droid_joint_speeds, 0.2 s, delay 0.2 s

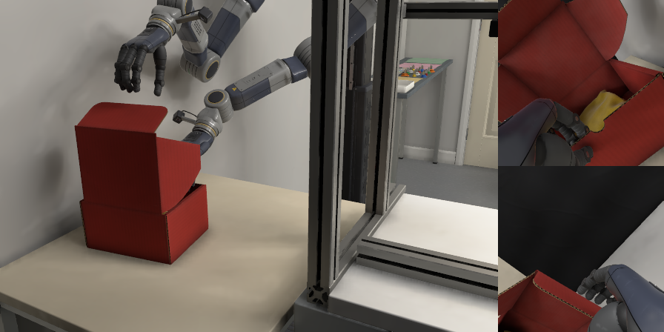R joints 26 46 -39 87 19 -69 17, 653 -171 348, 28 8 -96, 95 7 29, 64, tips 15 8 124, 21 86 125, 4 87 125, -13 87 121, -27 89 109. L joints -61 49 53 27 -105 -38 83, 586 -159 101, 34 3 -94, -94 -5 -34, 0, tips 18 -42 123, 26 -54 125, 5 -55 124, -12 -53 123, -27 -57 109. Torso joints 742. Base. Camera 1452 559 549, -81 -49 -34, -51 86 -3

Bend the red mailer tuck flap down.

[-0.30, -0.11, 0.70, 0.03, -0.29, -0.24, -0.07, 0.33, 0.000, 0.000, 0.000, 0.000, 0.000, 0.000, 0.000, 0.000, 0.000, 0.000, 0.000, 0.000, 0.000, 0.000, 0.000, -0.01, 0.00, 0.01, 0.01, 0.01, 0.00, -0.02, 1.00, 0.000, 0.000, 0.000, 0.000, 0.000, 0.000, 0.000, 0.000, 0.000, 0.000, 0.000, 0.000, 0.000, 0.000, 0.000, -0.004, 0.000, 0.000, 0.00]
